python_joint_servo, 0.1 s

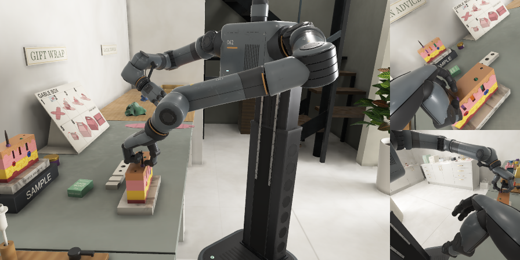R joints 14 72 -20 123 126 -77 -16, 342 -161 222, -67 25 -70, 36 93 0, 62, tips 16 7 124, 27 86 125, 6 86 125, -16 85 121. L joints 63 57 -76 96 92 -34 -5, 606 83 127, -9 -15 -98, -61 79 -6, 6, tips 17 -30 107, 25 -62 109, 6 -44 75, -13 -40 67. Torso joints 771. Base. Camera 924 773 471, -57 -77 -30, -80 59 1
right.servo_j([0.245, 1.264, -0.345, 2.150, 2.206, -1.341, -0.275])
right.gripper.move(0.062)
right.move_thumb(0.016, 0.007, 0.124)
right.move_index(0.027, 0.086, 0.125)
right.move_middle(0.006, 0.086, 0.125)
right.move_ring(-0.016, 0.085, 0.121)
left.servo_j([1.092, 0.990, -1.332, 1.674, 1.609, -0.587, -0.085])
left.gripper.move(0.006)
left.move_thumb(0.017, -0.030, 0.107)
left.move_index(0.025, -0.062, 0.109)
left.move_middle(0.006, -0.044, 0.075)
left.move_ring(-0.013, -0.040, 0.067)
torso.move(0.771)
base.move(0.000, 0.000, 0.000)

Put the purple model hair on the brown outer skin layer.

right.gripper.move(0.069)
right.move_thumb(0.016, 0.001, 0.124)
right.move_index(0.028, 0.092, 0.125)
right.move_middle(0.006, 0.092, 0.125)
right.move_ring(-0.017, 0.091, 0.121)
left.servo_j([1.102, 1.005, -1.321, 1.689, 1.617, -0.603, -0.079])
left.gripper.move(0.007)
left.move_thumb(0.017, -0.029, 0.107)
left.move_index(0.026, -0.062, 0.109)
left.move_ring(-0.013, -0.040, 0.066)
